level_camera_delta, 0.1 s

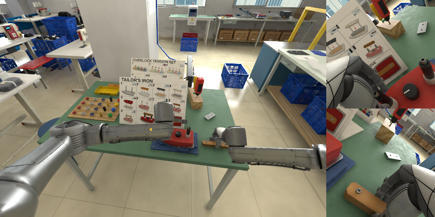R 293 672 487, -1 100 1, 14 -1 99, 23, tips 15 29 134, 26 68 136, 6 68 136, -11 46 60. L 32 580 521, 0 100 0, -14 0 -99, 23, tips 15 -31 134, 25 -70 136, 7 -71 135, -11 -43 71. Base. Head 8 40. Camera 689, 0 65 76, 100 0 0

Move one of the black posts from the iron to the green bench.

R499499500500500500501t500499500i500501500m500501500r500500500 L500499500500500500492t501496500i500506500m500504500r500500500 B500500500
